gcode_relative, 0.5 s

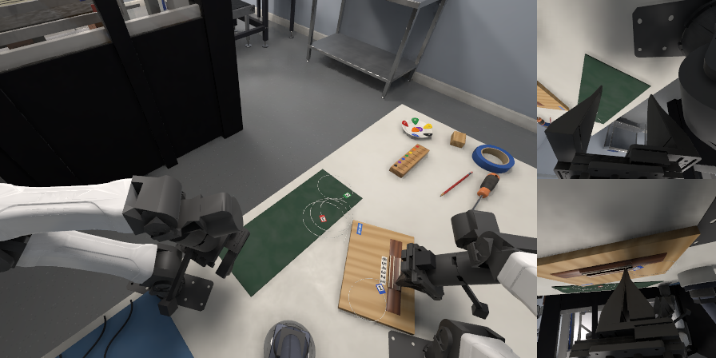R 188 -221 35, 6 62 -78, -100 9 0, 0. L 110 194 79, 32 -16 -93, 30 95 -6, 75. Camera -85 20 642, 63 16 -76, 25 -97 0

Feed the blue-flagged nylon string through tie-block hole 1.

T1 G91 G1 X-4.9 Y-13.1 Z4.6 A-1.1 B0.2 C0.0 S0.0
